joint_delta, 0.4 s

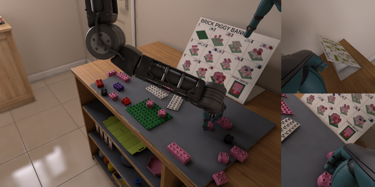R joints 10 12 -43 72 56 -64 -87, 335 -12 32, -1 1 -100, -32 95 1, 43, tips 15 17 124, 24 75 125, 6 75 125, -10 40 66. L joints 66 21 -81 115 32 -98 85, 459 -29 406, 0 0 -100, -100 0 0, 96, tips 15 12 123, 21 -106 124, 4 -106 125, -13 -107 122. Torso joints 604. Base. Camera 680 -590 614, -66 49 -58, 60 80 -1

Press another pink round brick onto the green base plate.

R500498500495500503497487t500506500i500494500m500492500r500500499 B500500500
